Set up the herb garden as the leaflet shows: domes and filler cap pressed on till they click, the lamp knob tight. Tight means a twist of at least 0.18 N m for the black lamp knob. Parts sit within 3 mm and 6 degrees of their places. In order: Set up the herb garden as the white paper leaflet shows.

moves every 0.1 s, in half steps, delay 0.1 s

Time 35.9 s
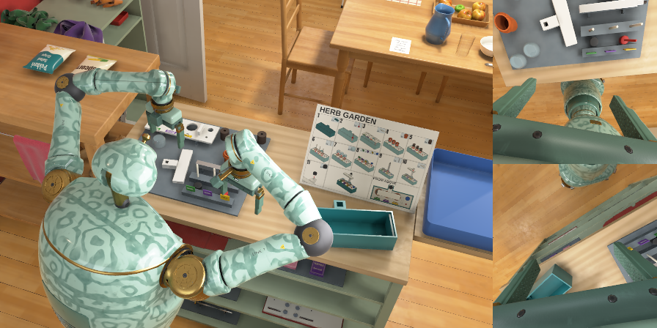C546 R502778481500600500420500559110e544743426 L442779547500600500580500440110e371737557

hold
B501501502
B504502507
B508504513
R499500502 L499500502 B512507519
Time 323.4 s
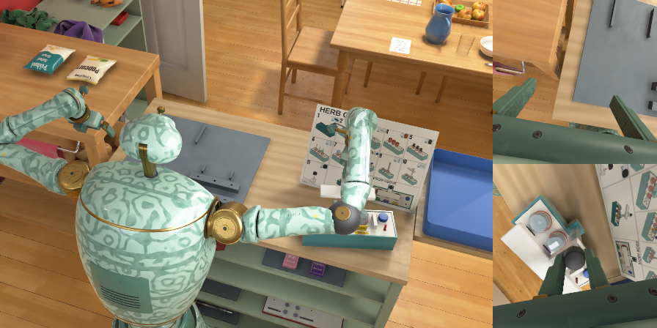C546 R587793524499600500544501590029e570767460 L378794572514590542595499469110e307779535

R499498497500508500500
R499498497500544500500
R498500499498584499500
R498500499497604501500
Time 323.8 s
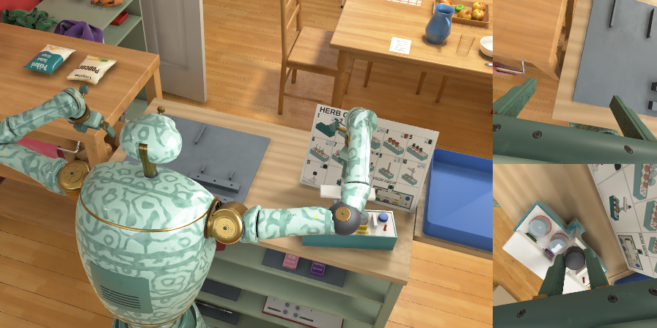C546 R587793524499600500563500578029e571767460 L378794572514590542595499469110e307779535

R499500497497608501500
R499500497499608502500
R498500499499606502500
R498500499497606503500
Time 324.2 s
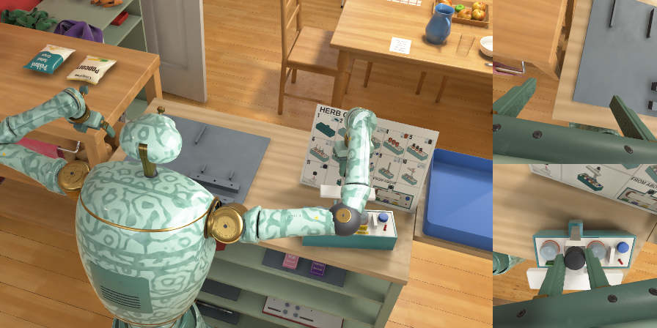C546 R586793523500600501600500509029e571769460 L378794572514590542595499469110e307779535

R498500499497608503500
R498500499497608501500e498496499
R498500499499606502500
R497500501499606502500
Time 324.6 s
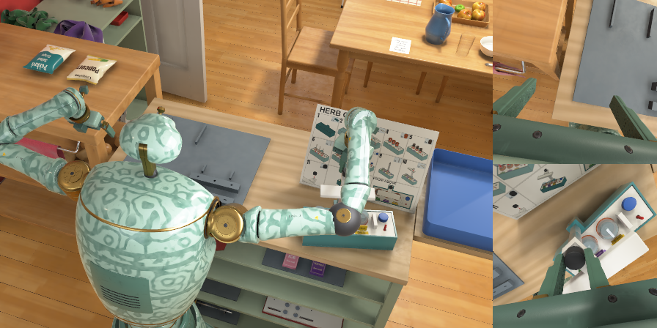C546 R586793524499600500575501434029e571770461 L378794572514590542595499469110e308779535

R497500501497608501500
R499500502497608501500e499496502
R500500500497608501500
R500500500497608501500
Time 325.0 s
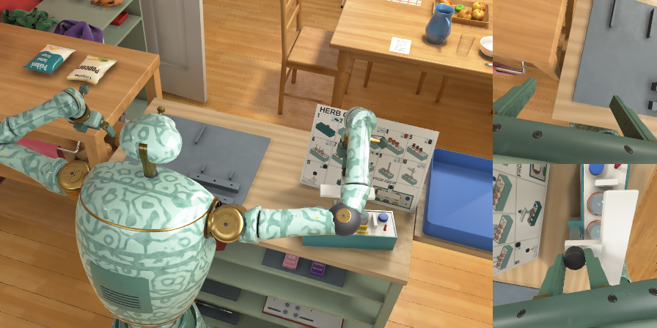C546 R586793524500600500504500400029e571770461 L378794572514590542595499469110e307778535

R500500500497608503500e498494504
R500500500497608503500
R500500500497608501500
R500500500497608503500e499498502
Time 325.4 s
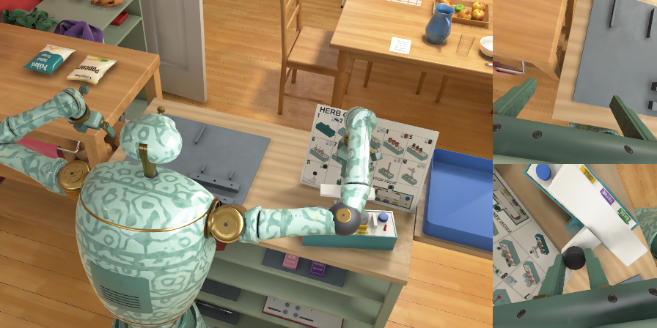C546 R586793524500600501431500428029e571770461 L378794572514590542595499469110e307779535

R501500498497606503500
R501500498498606504500e498494499
R500500500498608504500
R500498500498608504500
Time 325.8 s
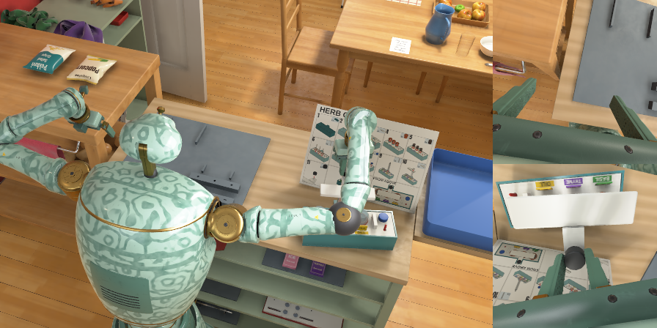C546 R587793524500600500400500500029e571770461 L378794572514590542595499469110e307778535

R499500497498608504500e500500500
R499500497499608502500
R501500498499600502500
R500500500499562502500
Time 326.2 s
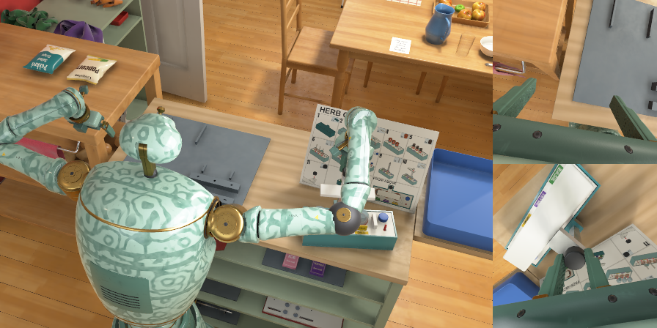C546 R587793524500600500430500572029e571770461 L378794572514590542595499469110e307778535

R500500500499522502500
hold
hold
R499500497502500501510
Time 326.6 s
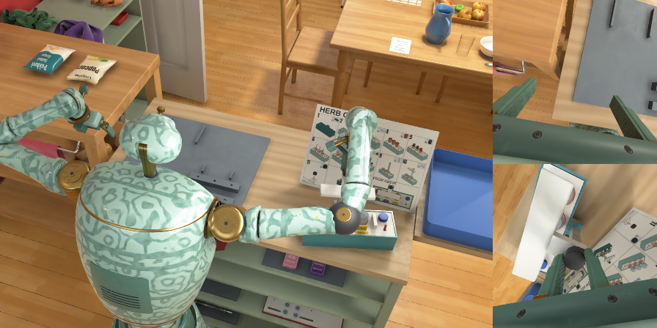C546 R587793524499600499445500583029e571770462 L378794572514590542595499469110e307778535

hold
R500498500500500500500
hold
R498498499500492500500
